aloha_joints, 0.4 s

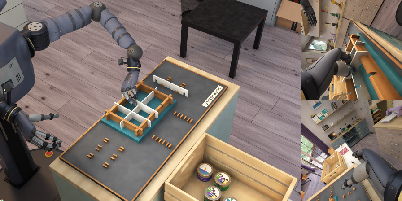R joints 76 55 -57 140 -145 87 -35, 516 -139 325, 63 66 -41, 71 -71 -6, 96, tips 15 -12 123, 21 106 124, 4 106 125, -13 107 122, -28 104 102. L joints 83 77 -97 101 131 -44 -107, 521 315 74, 52 -11 -85, 11 99 -6, 0, tips 14 -40 125, 23 -54 125, 5 -55 126, -10 -43 56, -22 -42 51. Torso joints 685. Camera 1234 -667 1273, -38 60 -70, 85 53 -1
[1.447, 1.350, -1.685, 1.756, 2.285, -0.766, -1.864, 0.00, 0.014, -0.040, 0.125, 0.023, -0.054, 0.125, 0.005, -0.055, 0.126, -0.010, -0.043, 0.056, -0.022, -0.042, 0.051, 1.325, 0.955, -0.992, 2.445, -2.528, 1.522, -0.611, 1.00, 0.015, -0.012, 0.123, 0.021, 0.106, 0.124, 0.004, 0.106, 0.125, -0.013, 0.107, 0.122, -0.028, 0.104, 0.102, 0.685]

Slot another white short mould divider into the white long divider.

[1.499, 1.353, -1.762, 1.750, 2.321, -0.748, -1.908, 0.00, 0.016, -0.058, 0.118, 0.022, -0.046, 0.122, 0.005, -0.046, 0.121, -0.011, -0.043, 0.056, -0.022, -0.042, 0.051, 1.331, 0.949, -0.991, 2.442, -2.523, 1.527, -0.614, 1.00, 0.015, -0.012, 0.123, 0.021, 0.106, 0.124, 0.004, 0.106, 0.125, -0.013, 0.107, 0.122, -0.028, 0.104, 0.102, 0.683]
